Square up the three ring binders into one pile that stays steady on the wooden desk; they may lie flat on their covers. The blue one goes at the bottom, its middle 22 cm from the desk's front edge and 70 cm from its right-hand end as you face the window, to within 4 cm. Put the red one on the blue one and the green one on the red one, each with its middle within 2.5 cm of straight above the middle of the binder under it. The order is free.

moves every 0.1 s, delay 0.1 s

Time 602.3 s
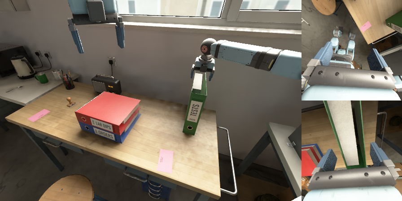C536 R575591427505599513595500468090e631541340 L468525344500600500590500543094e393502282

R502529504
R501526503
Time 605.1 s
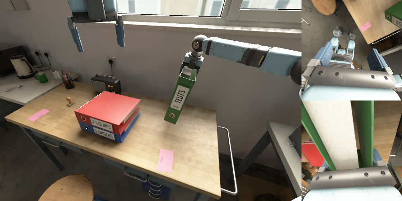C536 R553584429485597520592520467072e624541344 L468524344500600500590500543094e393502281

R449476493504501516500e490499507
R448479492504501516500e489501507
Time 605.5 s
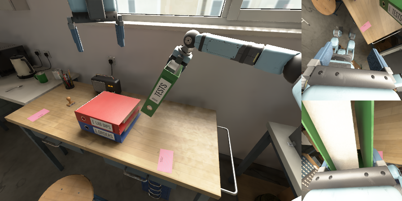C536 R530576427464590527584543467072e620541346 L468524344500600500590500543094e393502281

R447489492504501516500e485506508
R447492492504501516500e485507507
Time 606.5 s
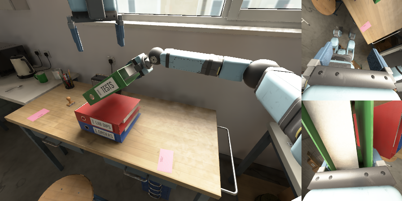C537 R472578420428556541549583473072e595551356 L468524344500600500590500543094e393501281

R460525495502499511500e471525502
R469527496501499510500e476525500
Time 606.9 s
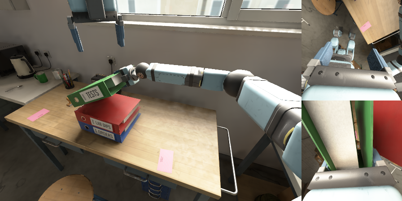C537 R455590419422546543539589475072e582561357 L468524344500600500590500543094e394502281

R505535492503500511500
R509533491503500511500
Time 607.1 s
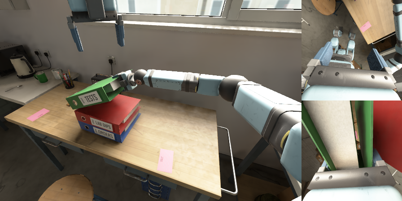C537 R453597419421542544535591476072e581568356 L468524344500600500590500543094e394501281

R507525493503499510500
R504513496
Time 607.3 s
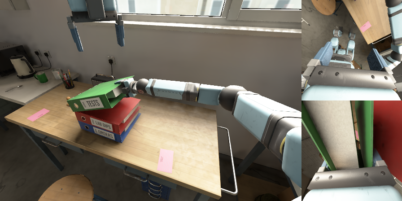C537 R454605417418536545528593478072e582577353 L468524344500600500590500543094e393501281

R501504497
hold
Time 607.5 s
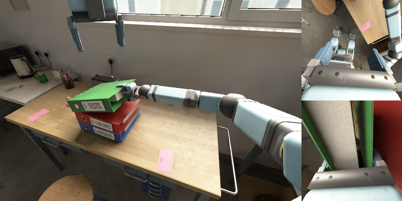C537 R455609417416530546523595480072e583582351 L468524344500600500590500543094e393502281

hold
R500501498500499499522
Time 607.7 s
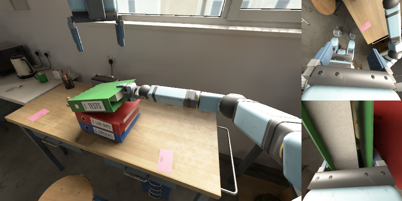C536 R456609417417530546523595480072e583582351 L468524344500600500590500543094e393502281

hold
hold
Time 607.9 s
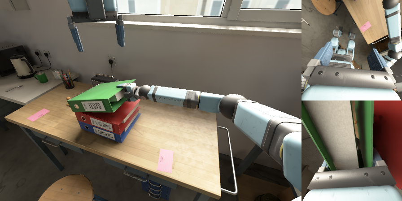C536 R455609417416530546523595480078e583583351 L468524344500600500590500543094e393502281

hold
R500500499499500499500
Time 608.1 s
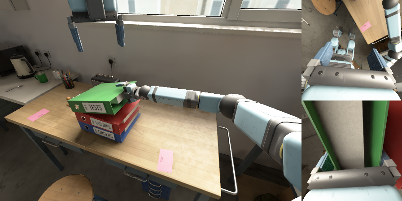C536 R455609417416530546524595481094e583582351 L468524344500600500590500543094e393502281

R502508498497500494500
R504516497495499489500
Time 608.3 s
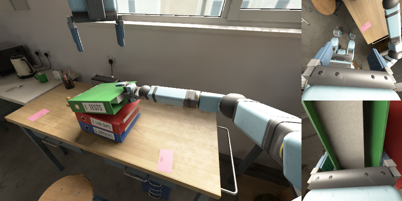C536 R455610417416531546524595480094e583582351 L468524344500600500590500543094e393502281

R509521495494499486500
R513523493494499485500
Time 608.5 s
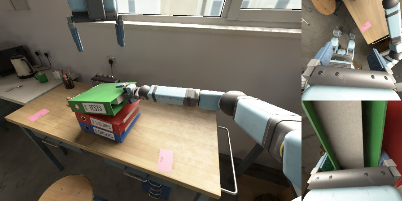C536 R456613416418537544530593478094e582578353 L468524344500600500590500543094e393502281

R515518492495499489500
R516514492497499492500
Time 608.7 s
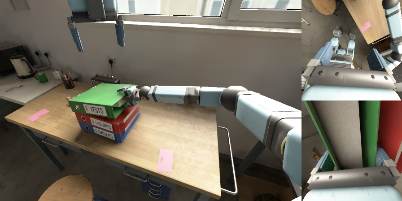C536 R459618415422547542540588474094e583574354 L468524344500600500590500543094e394502281

R516509492498499494500
R516505492498500496500
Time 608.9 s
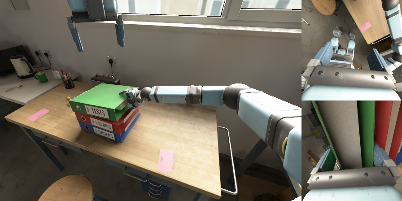C536 R462622413425552540545585473094e585573354 L468524344500600500590500543094e393502281

R518502492
R519499491
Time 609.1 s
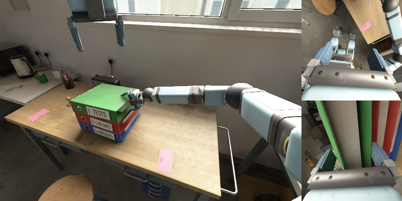C536 R466624412426555540547584472094e588572354 L468524344500600500590500543094e393502281

R522494490
R523492487
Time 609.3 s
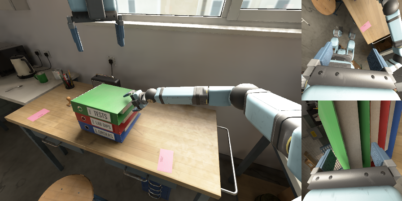C536 R470623410427555540548583472094e592572353 L468524344500600500590500543094e393502281

R526486485
R529480484
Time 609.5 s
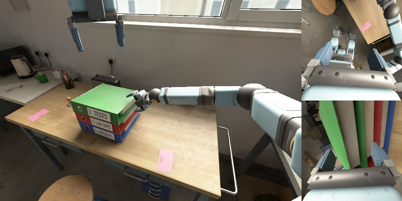C536 R475621408427555540548583472094e598571352 L468524344500600500590500543094e393502281

R529476485
R526473486
